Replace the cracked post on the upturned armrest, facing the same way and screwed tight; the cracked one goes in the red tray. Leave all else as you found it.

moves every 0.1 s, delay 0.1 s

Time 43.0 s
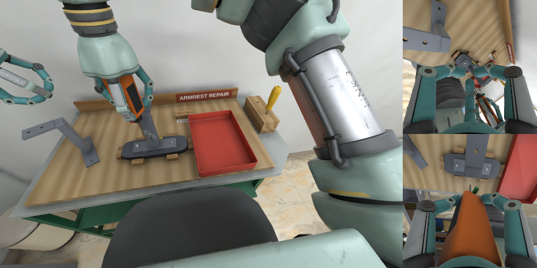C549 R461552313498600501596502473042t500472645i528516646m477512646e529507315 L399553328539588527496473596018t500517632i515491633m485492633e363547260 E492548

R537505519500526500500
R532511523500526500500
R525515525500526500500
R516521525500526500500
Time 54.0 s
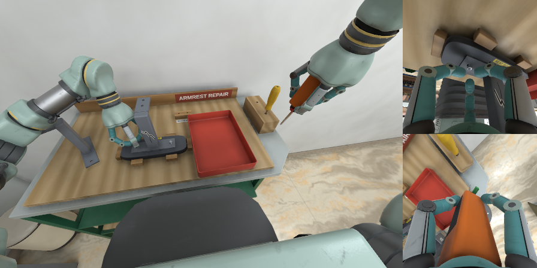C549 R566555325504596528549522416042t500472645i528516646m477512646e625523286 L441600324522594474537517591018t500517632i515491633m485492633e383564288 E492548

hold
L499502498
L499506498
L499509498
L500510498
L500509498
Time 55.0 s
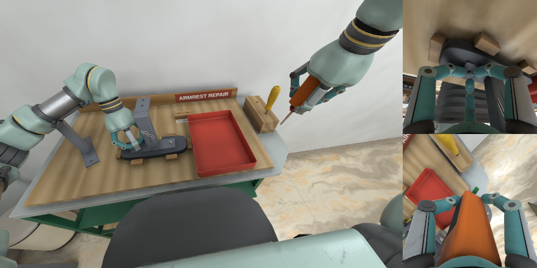C549 R566555325504596528549522416042t500472645i528516646m477512646e625523286 L441604323522594474537517591018t500517632i515491632m485492633e382567288 E492548

L499500499
L499499499i501500500
hold
L499500499t500501501
Li501500501
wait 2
Lt500496501i496502501m504502500
Li496502500
Lt500495500m504503500
L500500499t500496500i496503500m504503500
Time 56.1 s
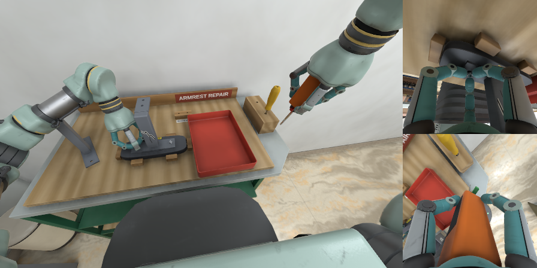C549 R566555325504596528549522416042t500472645i528516646m477512646e625523286 L440604323522594474537517591011t500514633i512493633m488493633e382567288 E492548

Lt500496500i496503500m504503500
Lt500501500m500500499
Lt500500499i499501499m502501498
hold
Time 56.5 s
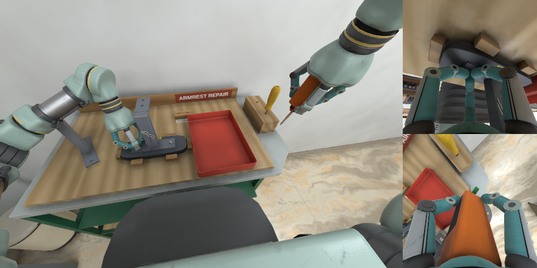C549 R566555325504596528549522416042t500472645i528516646m477512646e625523286 L440604323522594474537517591007t500512633i509495633m490494633e382566288 E492548

Li500500499
Lt500499500
hold
hold
hold
L499500499
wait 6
L499499499498500498500
L499499499496500497500
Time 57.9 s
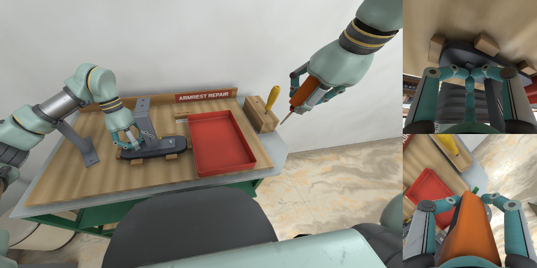C549 R566555325504596528549522416042t500472645i528516646m477512646e625523286 L440604323522594474537517591007t500512632i509494632m490494632e382567288 E492548

L499498499494500495500
L499497499493500494500
L499496499493500494500
L499494499493500494500m501501500
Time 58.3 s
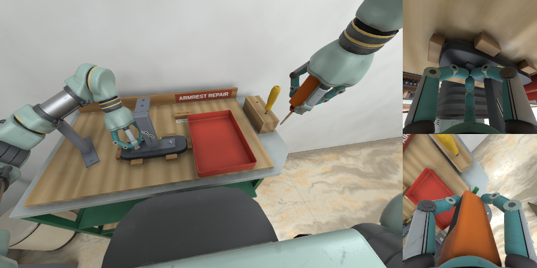C549 R566555325504596528549522416042t500472645i528516646m477512646e625523286 L440604323526592469538520590006t500512632i509494632m491495632e383567288 E492548

L500492499i499501499
L500490499497500497500t500499499
L500487499
L499484500499499499500m500501500e503494504
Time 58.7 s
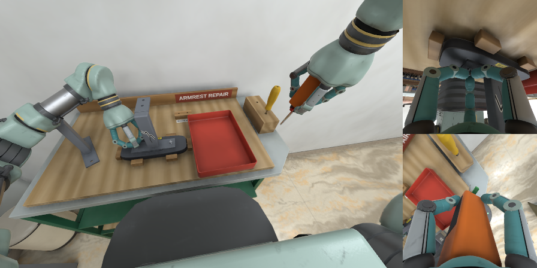C549 R566555325504596528549522416042t500472645i528516646m477512646e625523286 L441602323530588463539524589006t500512632i509495632m491495633e383566289 E492548

L495482508499495500500
L493484520500490499500
L495491537500484499500
L503500551500481499500
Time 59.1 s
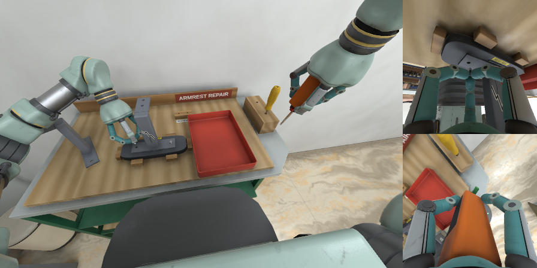C549 R566555325504596528549522416042t500472645i528516646m477512646e625523286 L440597325532587464536524590005t500511632i509495632m490495633e384564290 E492548

L517506558500479499500m501500499
L531508558499478500500
L544505553500479500500
L552503548500479499500
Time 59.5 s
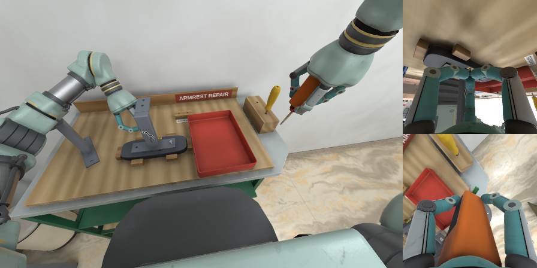C549 R566555325504596528549522416042t500472645i528516646m477512646e626523286 L443598342540587471516525596005t500511632i509495632m490495633e392564296 E492548

L556500544500480499500e555507528
L557499542500479499500e557505527
L558498542500479499500e560503524
L558498541500479499500
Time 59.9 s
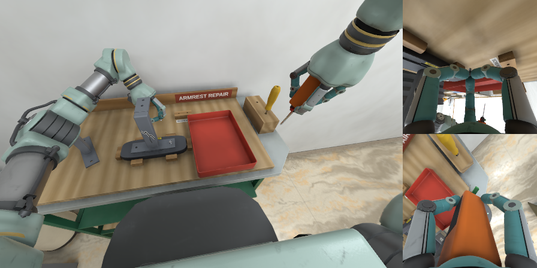C549 R566555325504596528549522416042t500472645i528516646m477512646e625523286 L459599358546586479495525597005t500511632i509495632m490495633e408565305 E492548

L554500539501481499500
L548503535501482499500
L536506527501485500500
L524507517500488500500
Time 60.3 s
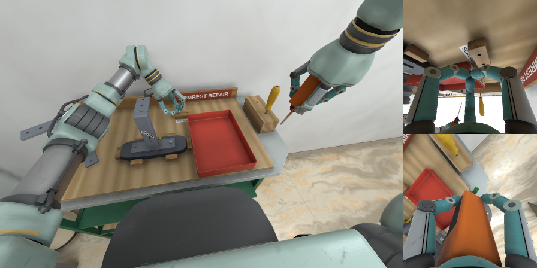C549 R566555325504596528549522416042t500472645i528516646m477512646e625522286 L477599371550586489476526593005t500511632i509495632m490495633e425564311 E492548

L512506508
hold
hold
L500499498501499499500
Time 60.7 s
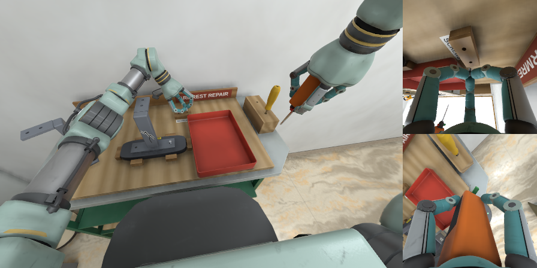C549 R566555325504596528549522416042t500472645i528516646m477512646e625522286 L483601376551586494466526590005t500511632i509495632m490495633e432564313 E492548

hold
hold
hold
hold
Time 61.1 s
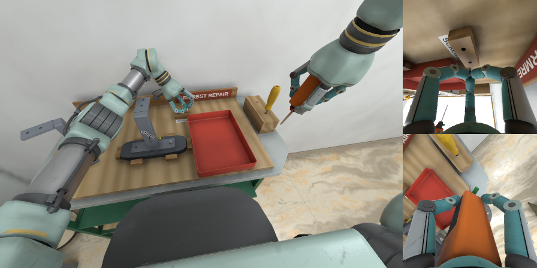C549 R566555325504596528549522416042t500472645i528516646m477512646e625522286 L483601376552585495466526590005t500511632i509495632m490495633e432565312 E492548

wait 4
L496502498
L494505498500500499500
L495506498
L497506498
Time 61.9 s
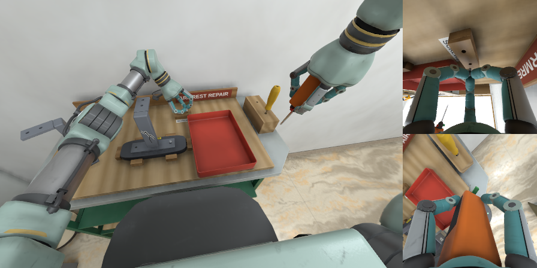C549 R566555325504596528549522416042t500472645i528516646m477512646e625522286 L482603376552585495466526590005t500511632i509495632m490495633e431566312 E492548

L500503498
L501503498
L501502498
L500502498
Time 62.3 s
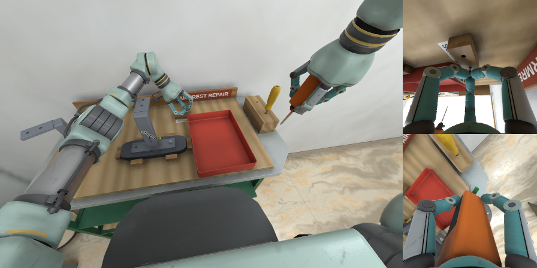C549 R566555325504596528549522416042t500472645i528516646m477512646e625522286 L482604376552585495466526590005t500511632i509495632m490495633e431567312 E492548

hold
Li500500501
hold
hold
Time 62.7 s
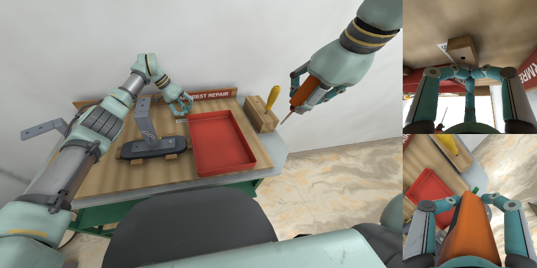C549 R566555325504596528549522416042t500472645i528516646m477512646e625522286 L483605376552585495466526590006t500511632i509495632m490495633e431567312 E492548

L499500498i499501499
L499501498
L498502498
L498502498
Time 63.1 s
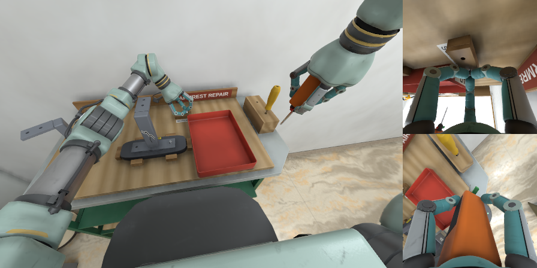C549 R566555325504596528549522416042t500472645i528516646m477512646e625522286 L482605376552585495466526590005t500511632i509495632m490495633e431567312 E492548

hold
L499500498
Lm502501499
hold
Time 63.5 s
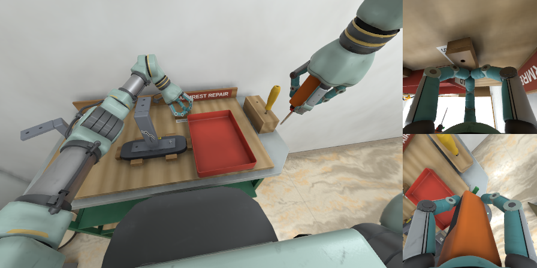C549 R566555325504596528549522416042t500472645i528516646m477512646e625522286 L482606376552585495466526590005t500511632i509495632m490495633e431568312 E492548

hold
Lm501501499
Lm499500500
Lt500502500i501499500m498499500
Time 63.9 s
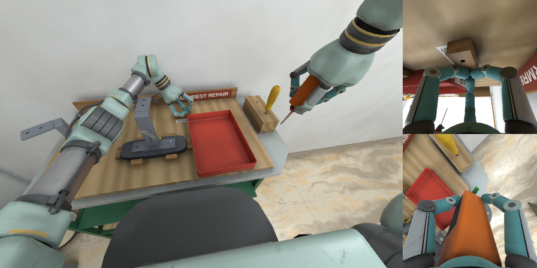C549 R566555325504596528549522416042t500472645i528516646m477512646e625522286 L482606376552585495466526590005t500511632i509495632m490495633e431568312 E492548

Lt500503500i503498500m497498500
Lt500505500i504498500m496498500
Lt500505500i505498500m496498500
Li504498501
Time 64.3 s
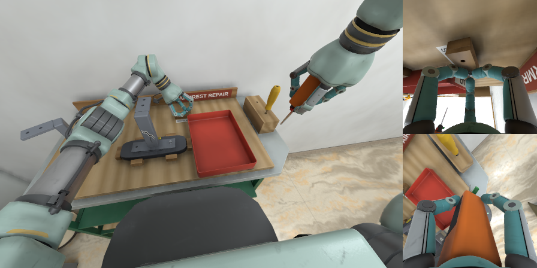C549 R566555325504596528549522416042t500472645i528516646m477512646e625522286 L482606376552585495466526590012t500514631i511494631m487493633e431568312 E492548

Lt500504501
Li503498501
hold
L499498497
L499496497i503499501
L498494498
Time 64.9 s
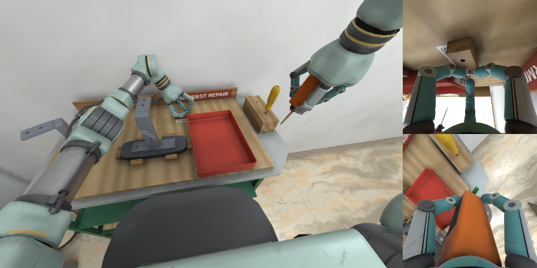C549 R566555325504596528549522416042t500472645i528516646m477512646e625522286 L482606376552585495466526590018t500518631i514492631m485492633e431568312 E492548

L497490498t500499500i502500501
L497487498t500498500i500500501m500499500
R499497498501500500500 L496485498
L497486498i499500500
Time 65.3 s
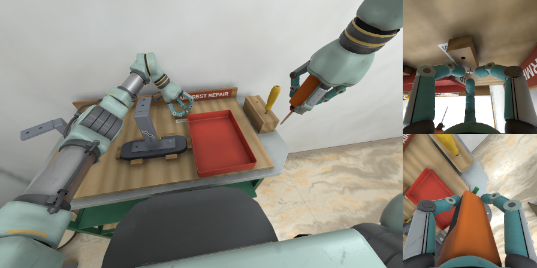C549 R566555325504596528549522416042t500472645i528516646m477512646e625522286 L482604376552585495466526590019t500518632i516491632m485492633e431567312 E492548

Lt500500501
hold
hold
R499498499
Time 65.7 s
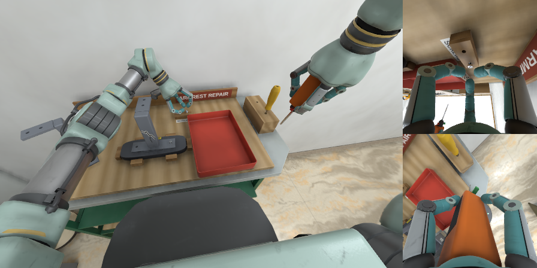C549 R566555325503596528549523416042t500472645i528516646m477512646e625522286 L481601376552585495466526590019t500517633i516491633m485491633e430565312 E492548

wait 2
L498497496500504500500
L497496495501507500500
L496494491501513500500
L494493487502517501500
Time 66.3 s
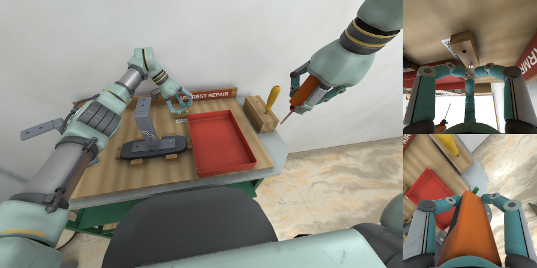C549 R566555325503596528549523416042t500472645i528516646m477512646e625523286 L481601376552585493469526592019t500517633i516491633m485491633e431564312 E492548

L493493482503521501500
L493493478503524502500
L493493476503525502500
L493493475503526502500
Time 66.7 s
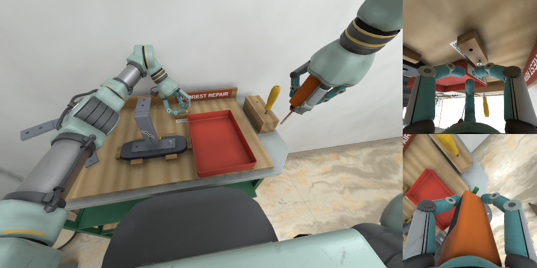C549 R566555325503596528549523416042t500472645i528516646m477512646e625523286 L479599371548586485490523597019t500517633i516491633m485491633e431561313 E492548

L494494474503526502500
L495495474503526501500
L496495473502526502500
L497496473502526502500
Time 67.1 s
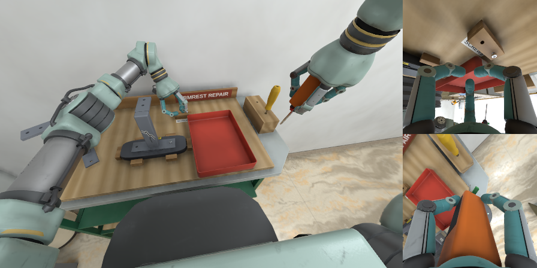C549 R566555325503596528549523416042t500472645i528516646m477512646e625523286 L477597363541588475517520597019t500517633i516491633m485491633e428558313 E492548

L498496473502526502500e500496499
L498497473503526502500e498496500
L499498473503525501500
L499499473503525502500
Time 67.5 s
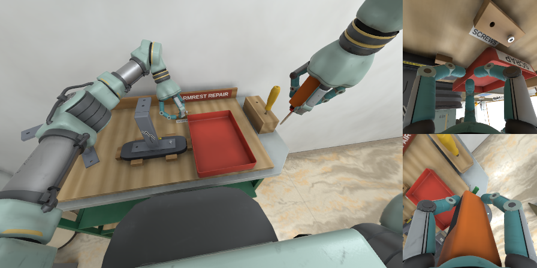C549 R566555325503596528549523416042t500472645i528516646m477512646e625523286 L477597355531589467542518589019t500517633i516491633m485491633e427556312 E492548

L500499473503525501500
L500499473502526502500
L500499474502526502500
L499499474503526502500
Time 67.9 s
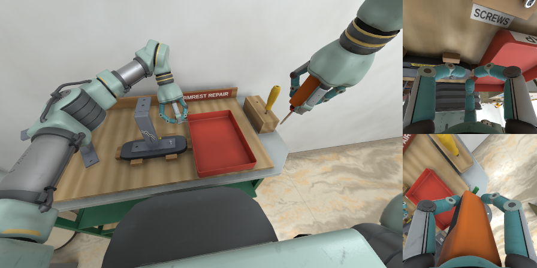C549 R566555325503596528549523416042t500472645i528516646m477512646e625523286 L477597347520591463564516575019t500517633i516491633m485491633e424555312 E492548

L498499475503526502500
L497499474503526501500
L495499475502526501500
L494499476502525502500
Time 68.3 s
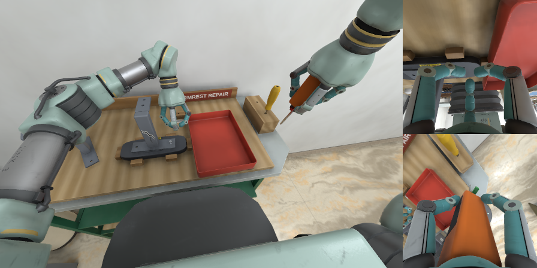C549 R566555325503596528549523416042t500472645i528516646m477512646e625523286 L476597340507592463582516555019t500517633i516491633m485491633e423552312 E492548

L492499477502525502500
L492499478503525502500e495492498
L491500480503524501500e494493498
L491502482502522501500e496497499
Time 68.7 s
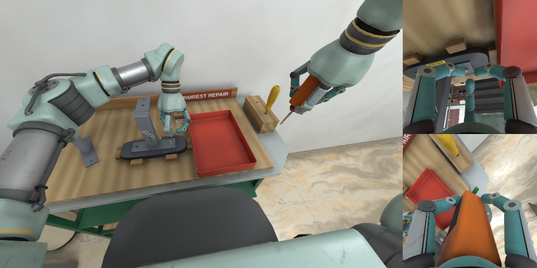C549 R566555325503596528549523416042t500472645i528516646m477512646e625522286 L474597333495593465594516531019t500517633i516491633m485491633e421548311 E492548

L491504485502516501500
L492505487501510501500
L494505491
L496503494500502500500
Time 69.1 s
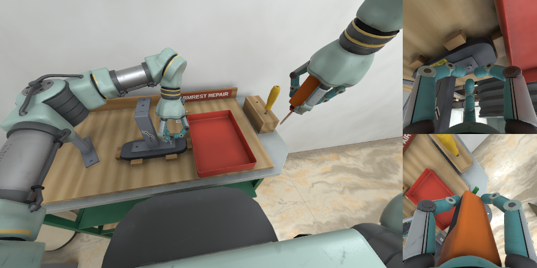C549 R566555325503596528549523416042t500472645i528516646m477512646e625523286 L471599329489594468598517514019t500517633i516491633m485491633e418548310 E492548

L498500497
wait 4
L499499499
hold
L499500500
hold
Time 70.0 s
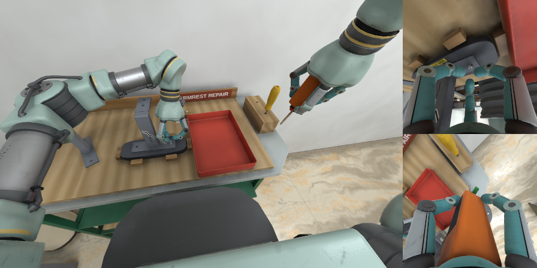C549 R566555325503596528549523416042t500472645i528516646m477512646e625523286 L470599328488594468598517514019t500517633i516491633m485491633e418549310 E492548

hold
hold
hold
L500503499
L501506500
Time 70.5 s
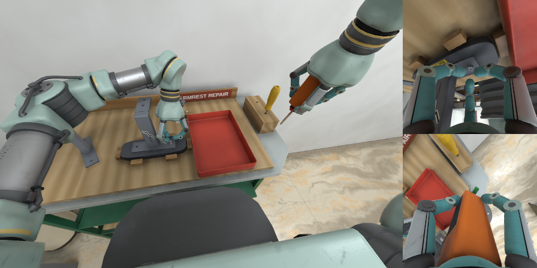C549 R566555325503596528549523416042t500472645i528516646m477512646e625523286 L470600329488594468598517514019t500517633i516491633m485491633e418549310 E492548

L501509500
L500509499
L499508498
L499506498
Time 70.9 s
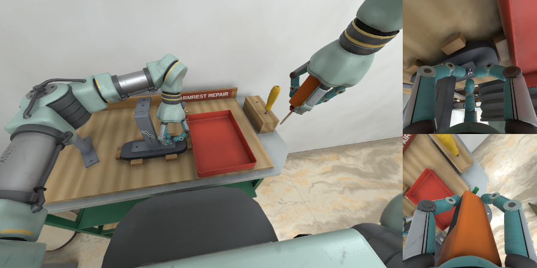C549 R566555325503596528549523416042t500472645i528516646m477512646e625523286 L471602329488594468598517513019t500517633i516491633m485491633e418550310 E492548

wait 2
L499500499
hold
Lt500501500
hold
Lt500496500i497502501m504502500
Li496502501
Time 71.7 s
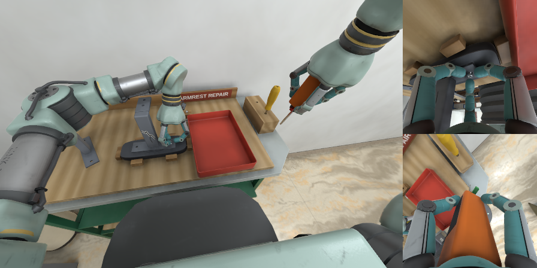C549 R566555325503596528549523416042t500472645i528516646m477512646e625523286 L471604329488594468598517514018t500517632i515491632m485491633e418552310 E492548

Lt500495500m505503500
Lt500496500i496503500m505503500
Lt500496500i496503500m500500499
Lt500496500i496503500
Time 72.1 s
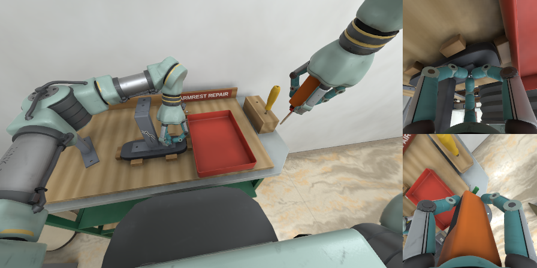C549 R566555325503596528549523416042t500472645i528516646m477512646e625523286 L471604329488594468598517514009t500512632i511493633m489494633e418552310 E492548

Lt500501500i498501500
Lt500500499i499500499m503502499
hold
hold
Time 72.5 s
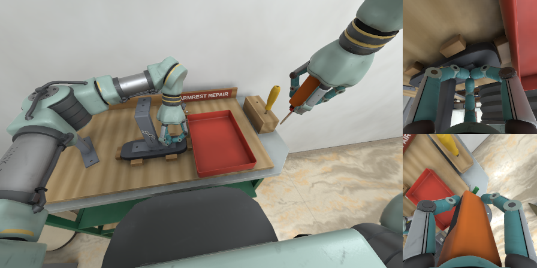C549 R566555325503596528549523416042t500472645i528516646m477512646e625523286 L471604329488594468598517514007t500511633i508495633m488493632e418552310 E492548

hold
Li499501499
hold
hold
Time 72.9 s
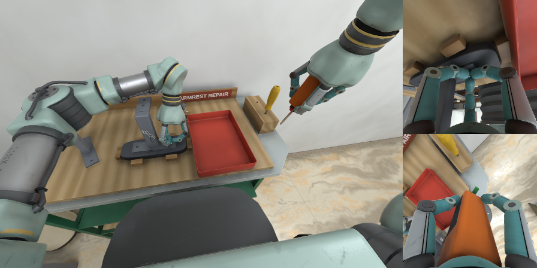C549 R566555325503596528549523416042t500472645i528516646m477512646e625523286 L471604329488594468598517514006t500511632i509495632m489494632e418552310 E492548

L499500498
hold
hold
L499501499
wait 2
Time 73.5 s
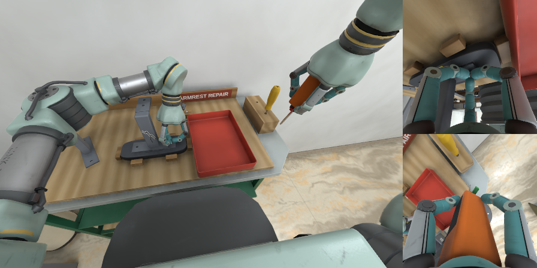C549 R566555325503596528549523416042t500472645i528516646m477512646e625523286 L471604329488594468598517514006t500511632i509495632m489494632e418552310 E492548

L499500499498500501500
L499499499495500502500
L500498499493500503500
L500497499491500503500
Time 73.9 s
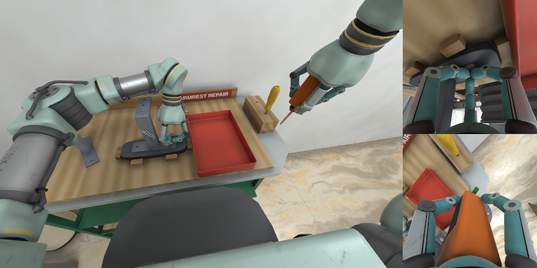C549 R566555325503596528549523416042t500472645i528516646m477512646e625523286 L471604329488593466598518513006t500511632i509495632m489494632e419551311 E492548

L500496499492500503500
L499494499492500503500
L499492499
L499490499496500502500
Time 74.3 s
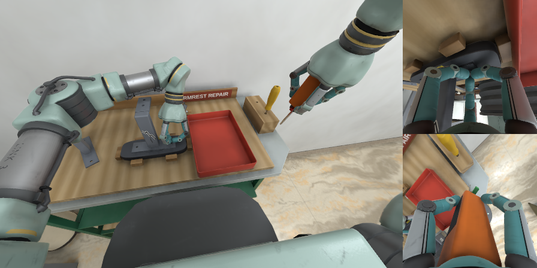C549 R566555325503596528549523416042t500472645i528516646m477512646e625523286 L471603329484589458597522511005t500511632i509495632m490494633e423549312 E492548

L499486499
L500484499499499500500
L500482500499495500500i500501500
L500483503500490500500
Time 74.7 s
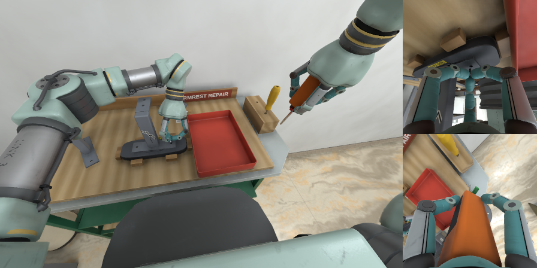C549 R566555325503596528549523416042t500472645i528516646m477512646e625523286 L471600329483588455596524511005t500511632i509495632m490494633e425545312 E492548

L501486508500483500500
L502490513500479500500i499500500
L503494518499476499500
L503496520499475499500
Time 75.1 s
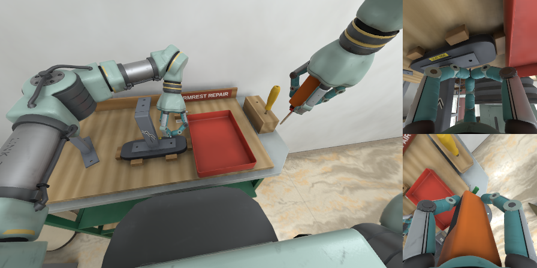C549 R566555325503596528549523416042t500472645i528516646m477512646e625523286 L471595331490587453594524524005t500511632i509496632m490494633e425544312 E492548

L503498521500474499500
L503500522500474500500
L503501522500474500500e508515502
L502502522500474500500
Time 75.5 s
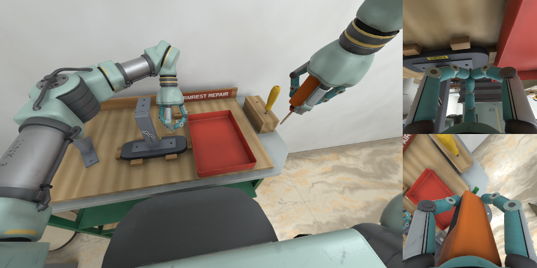C549 R566555325503596528549523416042t500472645i528516646m477512646e625523286 L473595338504587451584524548005t500511632i509495633m490494633e426546312 E492548

L501502522500474499500
L500502522500474499500
L499502522500474499500
L499502521500474500500
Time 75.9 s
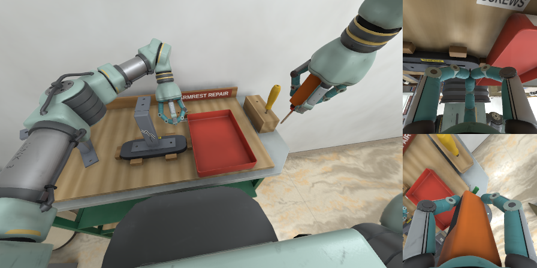C549 R566554325503596528549523416042t500472645i528516646m477512646e625522286 L474595345517587453568524570005t500511632i509495633m490494633e427550312 E492548

L498502521500474500500
L497502521500474500500
L495501521500474500500
L494501520500474499500
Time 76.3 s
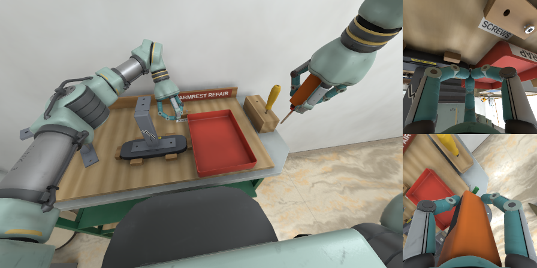C549 R566554325503596528549523416042t500472645i528516646m477512646e625522286 L474596353530587460546524586005t500511632i509495633m490494633e427553313 E492548

L494501520500474499500
L494501520500474499500
L494501520499474500500
L493501519499474500500
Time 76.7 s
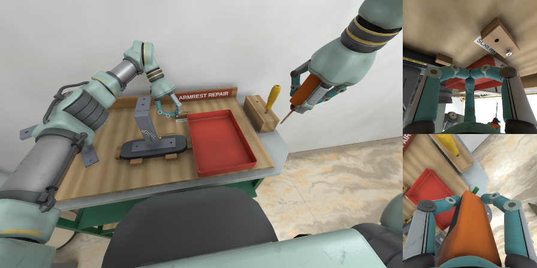C549 R566554325503596528549523416042t500472645i528516646m477512646e625522286 L473597360540586469521524595005t500511632i509495633m490494633e426556312 E492548

L493500519500474500500
L494501519500474499500
L495502519500474499500
L497504518500474499500e499516499
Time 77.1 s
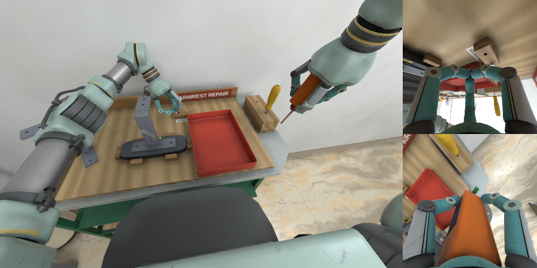C549 R566554325503596528549523416042t500472645i528516646m477512646e625522286 L472597367547586481494525597005t500511632i509495633m490494633e423559311 E492548

L498506516500475499500e498518498
L500507512500478500500e499519497
L500507508500482500500
L501505503500487500500
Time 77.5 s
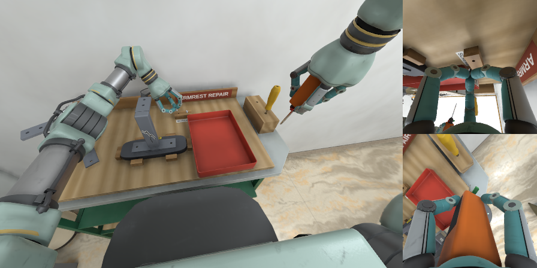C549 R566555325503596528549523416042t500472645i528516646m477512646e625523286 L471600373551586494468526591005t500511632i509495633m490494633e422565310 E492548

hold
hold
hold
hold
